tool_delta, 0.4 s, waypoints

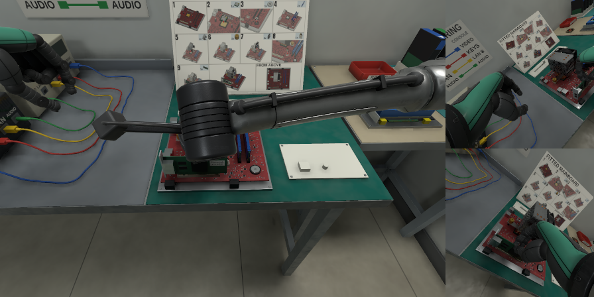R -51 317 285, -8 99 9, -5 -9 99, 0, tips 16 44 123, 23 54 125, 6 54 125, -10 43 56, -22 42 51. L -265 200 314, 23 97 12, -30 19 -93, 12, tips 15 -27 124, 15 -67 125, 6 -43 74, -10 -40 66, -21 -39 60. Base. Camera 402, 0 72 70, 100 -1 0

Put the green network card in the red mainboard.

R498504499499500501500t500498500i500502500m500501500r500500500l500500500 L501499501500500500501t500500500i500500500m500500500l500500499 B500500500
